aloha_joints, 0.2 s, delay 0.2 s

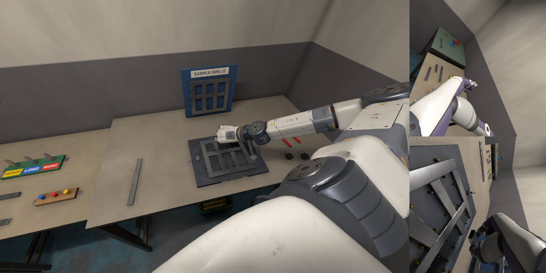R joints 25 91 -66 117 -28 -12 47, 468 -415 83, 62 -34 -70, 48 88 0, 10, tips 15 29 124, 16 63 126, 7 45 63, -10 43 57, -22 42 52. L joints 44 26 -22 135 2 -97 130, 573 183 462, 85 -51 -10, -48 -85 20, 96, tips 15 12 123, 21 -106 124, 4 -106 125, -13 -107 122, -28 -104 102. Torso joints 785. Base. Head -37 48. Camera 114 -47 645, 54 -40 -74, -60 -80 0
[0.766, 0.447, -0.388, 2.358, 0.028, -1.691, 2.263, 1.00, 0.015, 0.012, 0.123, 0.021, -0.106, 0.124, 0.004, -0.106, 0.125, -0.013, -0.107, 0.122, -0.028, -0.104, 0.102, 0.433, 1.590, -1.155, 2.034, -0.491, -0.214, 0.817, 0.10, 0.015, 0.029, 0.124, 0.016, 0.063, 0.126, 0.007, 0.045, 0.063, -0.010, 0.043, 0.057, -0.022, 0.042, 0.052, 0.785, 0.000, 0.000, 0.000, -0.641, 0.836]

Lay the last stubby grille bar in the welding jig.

[0.767, 0.446, -0.389, 2.357, 0.027, -1.691, 2.263, 1.00, 0.015, 0.012, 0.123, 0.021, -0.106, 0.124, 0.004, -0.106, 0.125, -0.013, -0.107, 0.122, -0.028, -0.104, 0.102, 0.547, 1.623, -1.317, 1.965, -1.353, -0.135, 1.634, 0.00, 0.016, 0.035, 0.123, 0.016, 0.058, 0.125, 0.007, 0.044, 0.065, -0.010, 0.042, 0.058, -0.022, 0.041, 0.053, 0.785, 0.000, 0.000, 0.000, -0.639, 0.836]
